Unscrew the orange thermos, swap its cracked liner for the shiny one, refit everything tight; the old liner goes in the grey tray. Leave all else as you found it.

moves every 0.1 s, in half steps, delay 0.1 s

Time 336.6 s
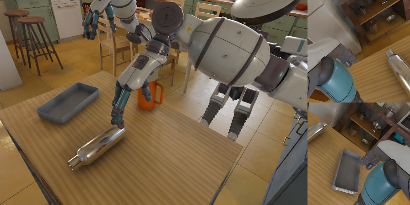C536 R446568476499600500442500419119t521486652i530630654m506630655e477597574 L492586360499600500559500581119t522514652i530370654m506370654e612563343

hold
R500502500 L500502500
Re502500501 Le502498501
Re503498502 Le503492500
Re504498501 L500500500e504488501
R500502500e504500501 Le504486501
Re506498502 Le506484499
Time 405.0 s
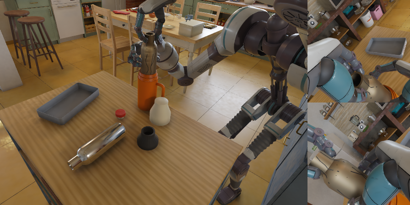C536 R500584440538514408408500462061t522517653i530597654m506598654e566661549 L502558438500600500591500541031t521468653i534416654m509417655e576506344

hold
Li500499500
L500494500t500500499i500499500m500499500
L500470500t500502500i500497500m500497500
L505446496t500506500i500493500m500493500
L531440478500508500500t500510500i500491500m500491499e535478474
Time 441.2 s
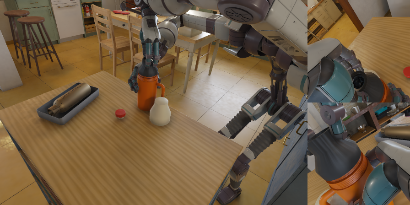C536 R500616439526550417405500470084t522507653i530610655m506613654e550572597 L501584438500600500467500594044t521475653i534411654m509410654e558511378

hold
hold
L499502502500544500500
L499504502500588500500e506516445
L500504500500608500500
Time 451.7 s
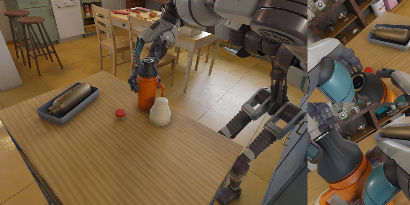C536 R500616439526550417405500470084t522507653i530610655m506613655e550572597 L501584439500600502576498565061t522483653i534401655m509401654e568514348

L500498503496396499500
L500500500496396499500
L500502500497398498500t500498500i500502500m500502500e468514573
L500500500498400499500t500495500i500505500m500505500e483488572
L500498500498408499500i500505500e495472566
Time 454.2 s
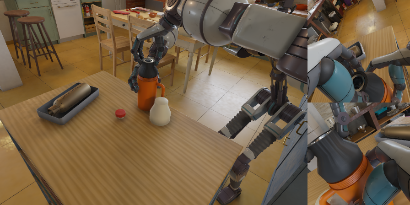C536 R500616439526550417405500470084t522507653i530610655m506613655e550572597 L502584439500600498592499462044t522475653i534412654m509410654e577527327

L501504498504578498500
L501504498504578498500
L498504499502580497500
L500504500502582497500e464570521
L500504500501584496500
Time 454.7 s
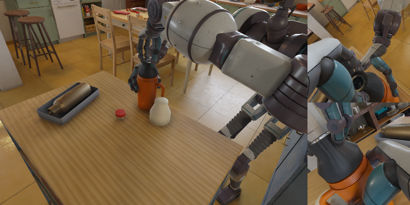C536 R500616439526550417405500470084t522507653i530610655m506613655e550572597 L502584438499600500544500410044t522475653i534412654m509410654e575545322

L502504501500588497500e449558552
L500506500500594497500t502474494i498513498m500513497e442546567
L500506500500600497500t500492499i499504499m500504499e439530582
L502504501500594497500t500501500i500499500m500499500
L500504503498558496500
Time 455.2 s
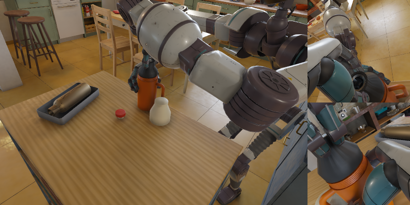C536 R500616439526550417405500470084t522507653i530610655m506613655e550572597 L502584438499600501455500411046t522477653i534411655m509409654e560559340

Li500499500m500499500
Lt500499500i500499500m500499500
L501502498498490499500t500502500i500496500m500497500
L500502500500454500500t500506500i500493500m500493500e528490456
L500502500500418500500t500508500i500493500m500492500
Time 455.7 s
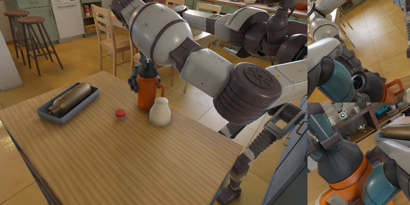C536 R500616439526550417405500470084t522507653i530610655m506613655e550572597 L502585438500600500453500412051t522479653i534408655m509407654e558560342

L502498497499404502500t500505500m500496500e557470420
L502498497500404503500t500501500e561454426
L500496500503408502500t500498500
L499496502503414502500
L500498500503420502500e540430473
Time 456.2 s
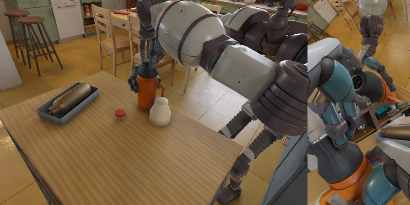C536 R500616439526550417405500470084t522507653i530610655m506613655e550572597 L502585438501600499535498406062t522483653i534402655m509401655e572550325

L500496500502422504500
L502496501500424503500
L502498501500424503500
L499500502500422503500e491478518
L499500502499420502500e474496531
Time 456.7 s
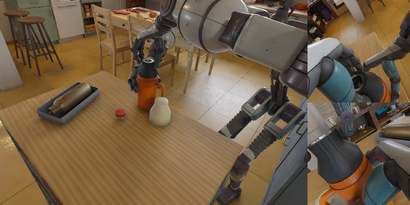C536 R500616439526550417405500470084t522507653i530610655m506613655e550571597 L502584438501600500591499458061t522483653i534402655m509401655e578531324

L499500502499412502500
L499496502498404503500
L499496504496400502500e460440587
L499498504496400502500
L499498502496398502500e455458604
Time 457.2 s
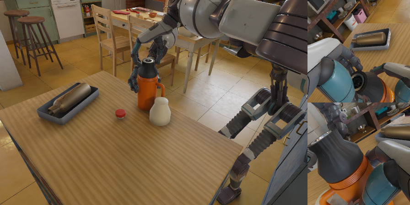C536 R500616439526550417405500470084t522507653i530610655m506613655e550572597 L501584439501600502594499533061t522483653i534402655m509401655e570524337

L500500500496398499500e466442612
L499498502496398499500e475438614
L500496503496398499500e482440614
L502498501497398500500
L500498500497398500500t500498500i500502500m500502500
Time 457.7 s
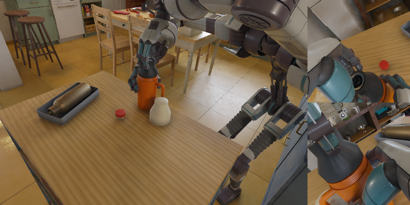C536 R500616439526550417405500470084t522507653i530610655m506613655e550572597 L501584439499600501520499598061t522483653i534402655m509401655e561510368

L500502497497398498500t500495500i500505500m500505500e472518564
L498500499497408498500m500505500e486498559
L499498502498444499500t500495500i500505500m500505500
Lt500496500i500505500m500505500
L501498498t500496500i500505500m500505500
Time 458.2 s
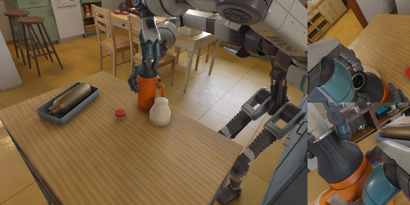C536 R500616439526550417405500470084t522507653i530610655m506613655e550572597 L501585438499600500459500591050t522478653i534408655m509407655e558512378

L501500498500510500500t499500500i499500500m500501500
L500500500500548500500t501486497i499506499m500506498
L500500503500586497500t502472493i498512497m500512496e508510453
L502500501498604499500t503463490i498518496m499516495e520494440
L501500498502608501500t502466490m499517494e534478431
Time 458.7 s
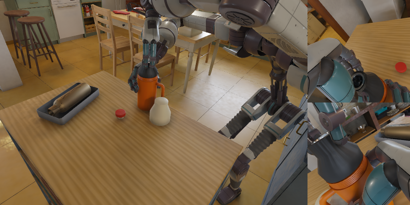C536 R500616439526550417405500470084t522507653i530610655m506613655e550572597 L501585439501600500510500600045t523474653i533410654m509409654e560512371

L501500498502608501500t502465490i498519496m499518494
L503500500502608501500e533518400
L501500498502608501500
L500500497502608501500
L500502497503608500500e544548388
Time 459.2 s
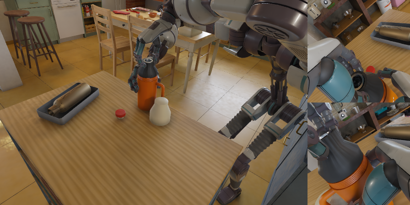C536 R500616439526550417405500470084t522507653i530610654m506613655e550572597 L501585439501600499589500546044t522475653i533410655m508410654e569515346

L501502498503606500500
L501502498503598500500e540560407
L500504497503592500500
L500504497503586500500e524560441
L500504497503580500500
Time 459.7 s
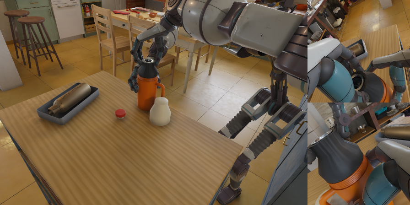C536 R500616439526550417405500470084t522507653i530610654m506613655e550572597 L502585439500600498595499468044t522475653i533410655m508410654e576526328

L500506497504578498500t501464490
L498506499502578497500
L498508499502576497500e482570497
L498508499502578497500e473568510
L498508499501582498500e464568525
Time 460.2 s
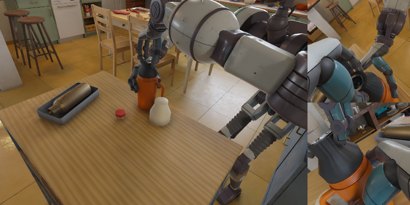C536 R500616439526550417405500470084t522507653i530610654m506613655e550572597 L502585438499600500544500410044t521475653i533411654m508410654e575546323

L500508500500584497500e454566541
L499510502500590497500e448554556
L499510502500598497500e439542574
L499508502500584497500e452510567
L500508503500546497500
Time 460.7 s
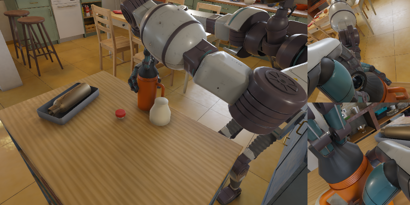C536 R500616439525550417404499471084t522507653i530610654m506612655e550572597 L502585438499600501467501406044t523475653i533410655m508410654e562557336

L502508501
hold
Lt498464489m501516495
L502508501498510499500
L502508501498526499500
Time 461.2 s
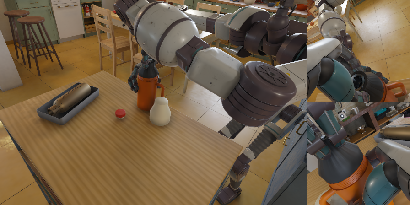C536 R500616439525550417404499471084t522507653i529610654m506612654e550571597 L502584438499600500460500408044t524475653i533410655m508411654e561556338

L502508501500530497500
L500508500500520497500
R500500497501496498500 Lt493464489i500519495
Rt501540494m500487499
L504508498t491464489
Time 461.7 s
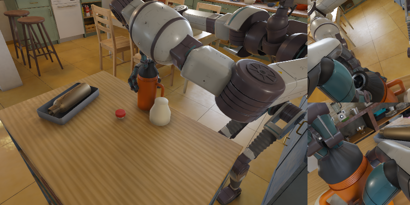C536 R500616439524550417404499472084t523506653i529609654m506611654e550571597 L501584438500600500450500413044t528475653i533410655m508412654e559557342

hold
Lt494480496i500511498m500508498
Lt500498500i500501500m500501500
Lt500501500i500499500m500499500
hold
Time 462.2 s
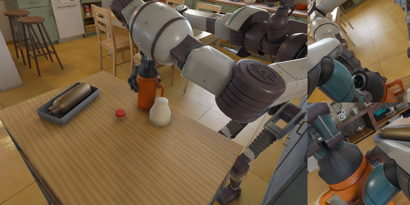C536 R500616439524550417404499472084t522506653i529609654m505611654e550571597 L501584438500600500450500414046t528477654i533409655m508411654e559557342

Lt499500500i500499500m500499500
Li500499500m500499500
L500490500500496500500t500504500i500496500m500496500
L500470500500484500500t497508500i500492500m501491500e510478487
L495448494500470500500t495507499m501491500e516464479
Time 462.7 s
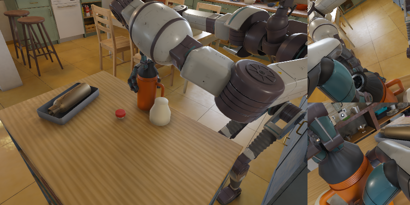C536 R500616439526550417405500470084t522506653i529609654m506612654e550571597 L501584438500600500451500413052t528479654i533406655m508407654e559558342

L485432484500454500500t495503500i500497500m501495500e527452468
Re497494498 L462440467502446501500t496499500m501500500e528456466
L433470442502448501500t498498500e522476471
L412508427500450500500e519498474
L409532424500442500500e520504470
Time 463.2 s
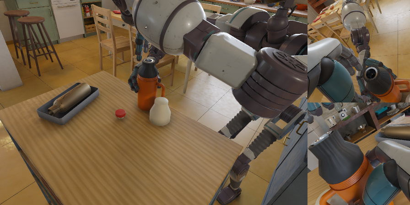C536 R501616439526550417405500470084t521507653i529610654m506612654e550571597 L491572429501600500491500400062t522483653i533401655m509401654e564548335

L424560435499432502500e534510455
R502500501e503508500 L446588452499422504500e542514447
Re502506501 L464608468499422504500e544510448
L475620476499426504500e534510458
L480622483499438504500e526514469
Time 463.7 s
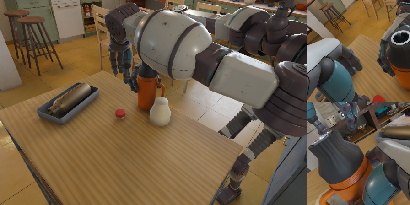C536 R500616439526550417405500470084t521507653i529610654m506612654e550572597 L475596416502600499559499419061t522483653i533401655m509402654e574550323

L488624489499456504500e516524479
L494616495500474503500e506532489
L500596497500488503500e503532492
L501564498500496503500
L500530500
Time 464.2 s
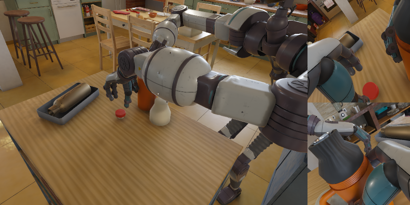C536 R500616439526550417405500470084t521507653i529610654m506612654e550571597 L473621414501600500576500435061t522483653i533401655m509402654e575556321

hold
hold
hold
L500518500
L500536500
L500548500
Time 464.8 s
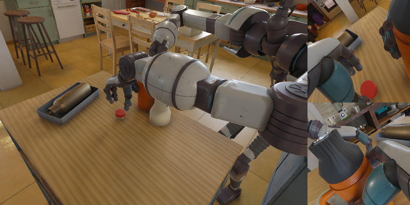C536 R500616439526550417405500470084t521507653i529610654m506612654e550571597 L472624414500600500576500435061t522483653i533401655m509402654e575558321

L500548500t500499500i500502500m500501500
L502544501t500495500i500505500m500505500e499514502
L500532500e499506502
Li500505500m500505500e500506500
L501508498t500496500i500505500m500505500
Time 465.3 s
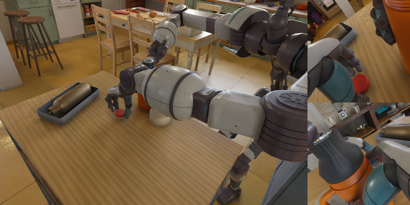C536 R500616439526550417405500470084t521507653i529610654m506612654e550571597 L472635414500600500576500435054t522479653i533405655m509405654e574563321

Li500505500
L500500500t500496500i500505500m500504500
Lt499496500i500505500m500504500
Lt499496500i500505500m500504500
Lt500496500i500505500m500504500
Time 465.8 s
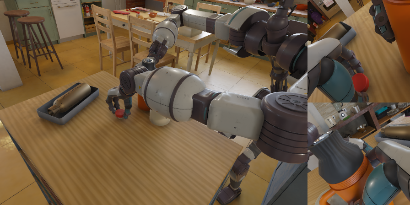C536 R500616439526550417405500470084t521507653i529610654m506612654e550571597 L472636414500600500576500435042t522474653i533413655m509412654e574564321

Li500501500m500501500
Lt501489498i500504499m500504499
Lt502481496i499508498m499507498
Lt502479495i499510497m499509497
Lt502478495i499512497m499511496
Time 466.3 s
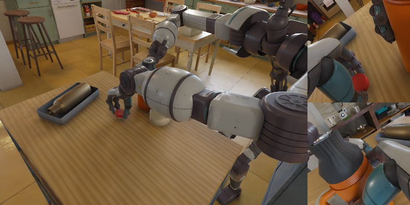C536 R500616439526550417405500470084t521507653i529610654m506612654e550571597 L472636414500600500576500435037t522472653i534414655m509413654e574564321

hold
Lm500511497
L500496500
L500476500
L500452500
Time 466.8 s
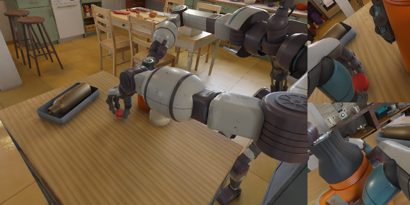C536 R500616439526550417405500470084t521507653i529610654m506612654e550571597 L473635414500600500576500435037t522472653i534415654m509414654e574564321

L500424500e505462496
L502404501e502450501
L502392504e504446501
L504394505e506444502
L505392506e502446504
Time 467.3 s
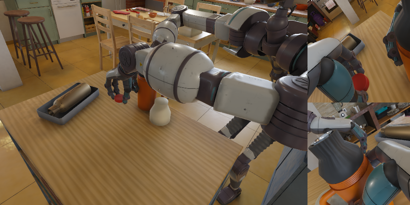C536 R500616439526550417405500470084t521507653i529610654m506612654e550571597 L473609415500600500576500435037t522472653i534415654m509414654e576551321

L508390509e504444508
L513388512e507442508
L516388515e510442507
L524392521e507446510
L532402527e510446510
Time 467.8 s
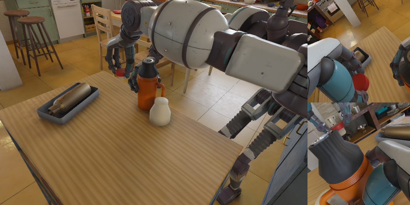C536 R500616439526550417405500470084t521507653i529610654m506612654e550571597 L477580418500600500576500435037t522472653i534415654m509414654e578536322

L547426540
L560452553
L568476559e510470503
L568488559e512466504
Rt503539495i500475499m500486499 L566500555
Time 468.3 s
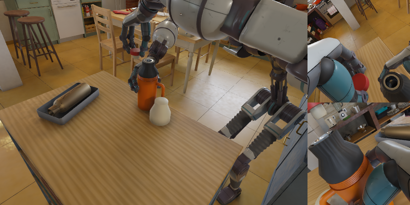C536 R500616439526550417405500470084t521507653i529610654m506612654e550571597 L493569431499600500576500435037t522472653i534415654m509414654e581525324

L558510549
L536520529
L512526511
L500520500
hold
